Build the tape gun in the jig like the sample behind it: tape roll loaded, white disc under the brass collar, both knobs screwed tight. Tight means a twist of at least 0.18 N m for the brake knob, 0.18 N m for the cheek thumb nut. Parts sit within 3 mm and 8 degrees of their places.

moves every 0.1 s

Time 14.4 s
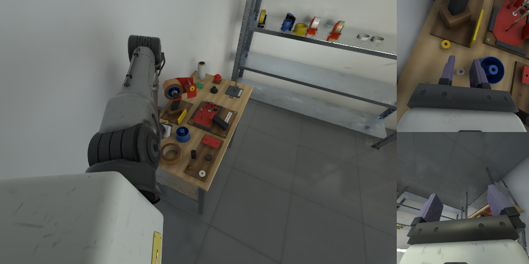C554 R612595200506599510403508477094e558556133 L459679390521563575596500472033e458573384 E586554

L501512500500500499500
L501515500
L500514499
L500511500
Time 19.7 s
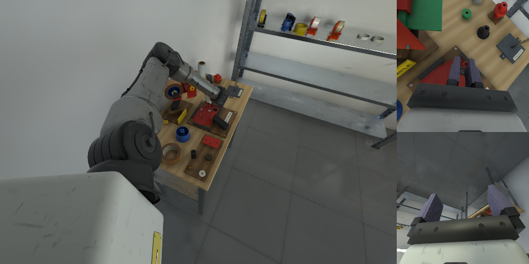C554 R612595200506599510403508477094e558555133 L518666436481563575597500524015e469582383 E586554

L500506500
L500505500
L500503500
hold
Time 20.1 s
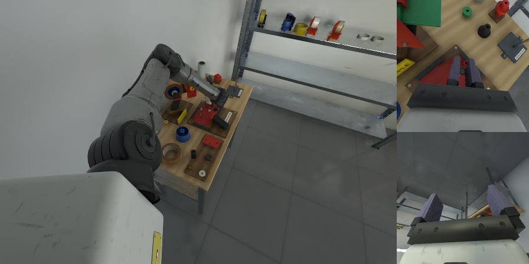C554 R612595200506599510403508477094e558555133 L518668436481563575597500524015e470583383 E586554

hold
L500505500
L500511500
L500516500
L500518500
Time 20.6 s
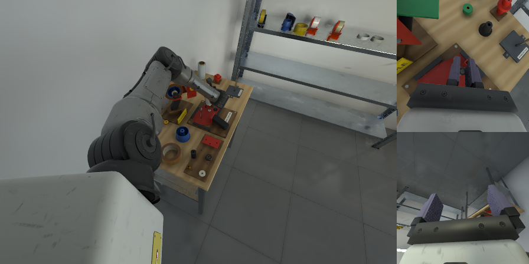C554 R612595200506599510403508477094e558555133 L518672436481563575597500524015e471586383 E586554

L500520500
L500520500
L500516500
L500512500
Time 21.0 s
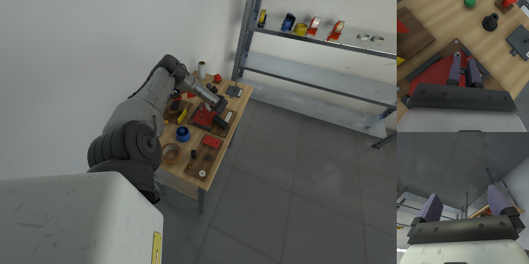C554 R612595200506599510403508477094e558555133 L518680436481563575597500524015e474592382 E586554

L500508500
L500506500500500500512
L500503500
L500502500
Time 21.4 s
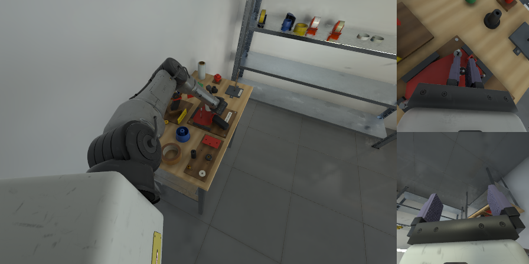C554 R612595200506599510403508477094e558555133 L518682436481563575597500524015e475594381 E586554

hold
hold
hold
hold
hold
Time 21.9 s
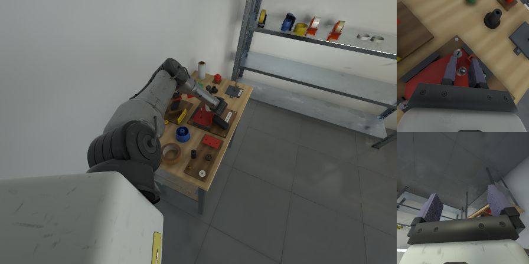C554 R612595200506599510403508477094e558555133 L518683436481563575597500524027e475594381 E586554

L502493490498504500500
L504485479496507499500
L503483470494509499500
L502486465493511499517
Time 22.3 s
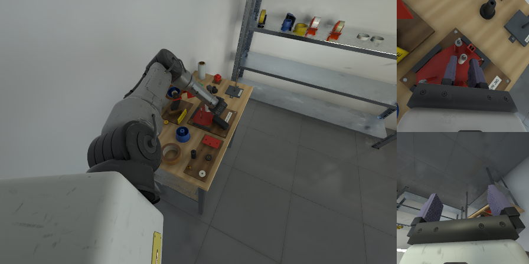C554 R613594199506599510403508475094e560554130 L516676423488568573599500516027e468586378 E586554

L499490459491512499500
L496493454490513499500
L493498450490514500500
L491502448490514501500
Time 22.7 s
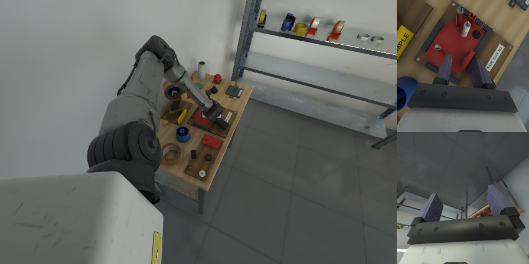C554 R613594199506599510403508475094e560554130 L515674403502577564600500496044e462576379 E586554

L489504448490513501500
L487504448490513501500
L485504448490514502500
L483503449490515503500
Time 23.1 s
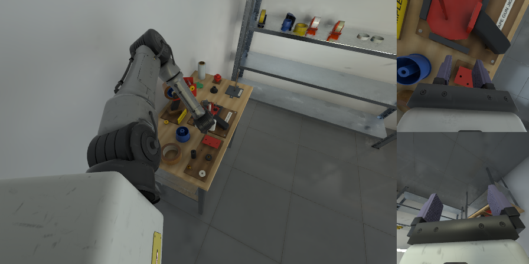C554 R613594199506599510403508475094e560554130 L509675381512585551597500476044e460571379 E586554

L481501450491515503500
L479498452493516503500
L477496453493516503500
L476496456494516503500
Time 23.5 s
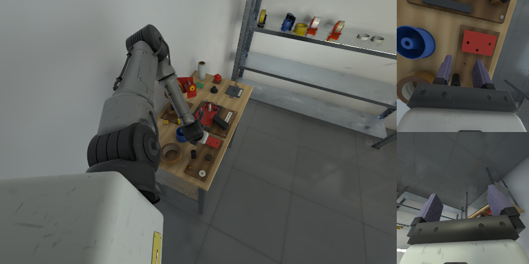C554 R612595200506599510403508477094e558555133 L502675364519591537588500453044e460568384 E586554

L478498463495514502500
L484501471496511502500
L491507484
L497511495
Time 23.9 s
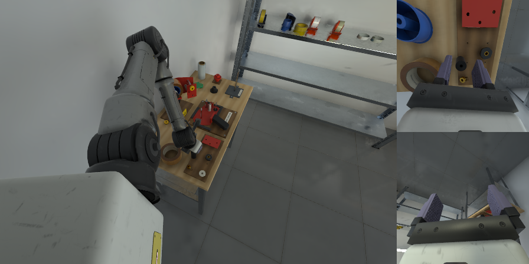C554 R612595200506599510403508477094e558555133 L496676354522593530581500442044e460569384 E586554

L499508500500500500500
L500503500
hold
hold
L501506501
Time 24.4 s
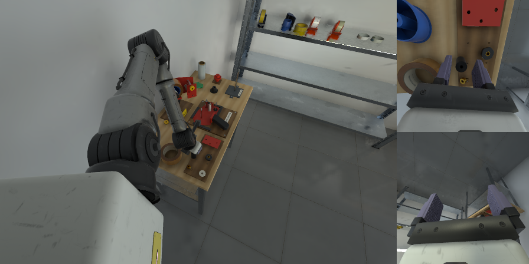C554 R612595200506599510403508477094e558555133 L496678354522593530581500442044e461571384 E586554

L501513501
L500516500
L500516500
L500512500
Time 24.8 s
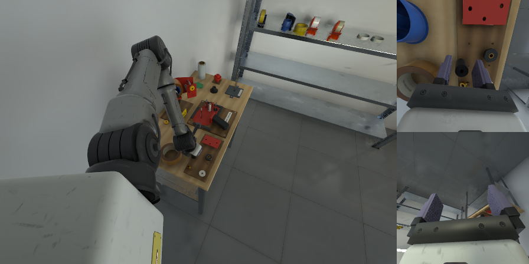C554 R612595200506599510403508477094e558555133 L496684355522593530581500442044e462576384 E586554

L500508500
L500504500
hold
hold
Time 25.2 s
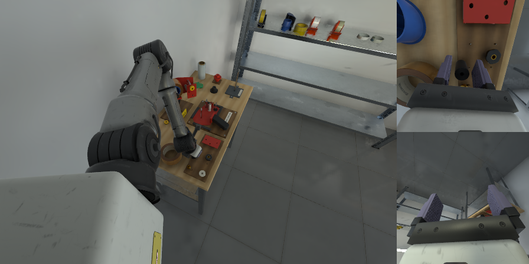C554 R612595200506599510403508477094e558555133 L496686355522593531581500442044e462578384 E586554

L500500500500500500460
L500500500500500500460
L500500500500500500460
L500500500500500500460
hold
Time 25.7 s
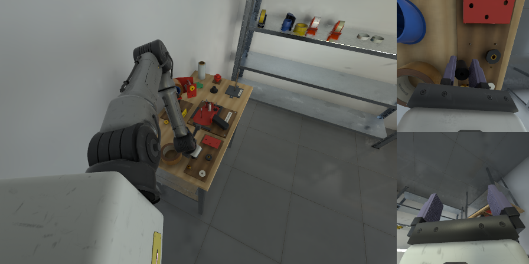C554 R612595200506599510403508477094e558555133 L496686355522593531581500442028e462578384 E586554

hold
hold
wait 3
L502488502
L505476506
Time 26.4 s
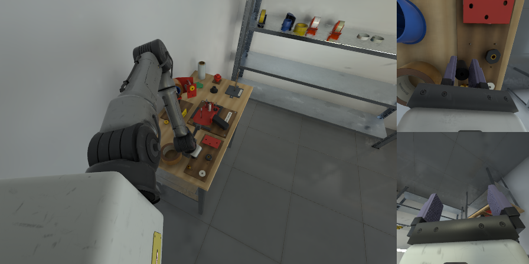C554 R612595200506599510403508477094e558555133 L497685355522593530581500442027e462577384 E586554

L515472517500501500500
L525476527500502500500e490476499
L532481534500503500500
L534486538
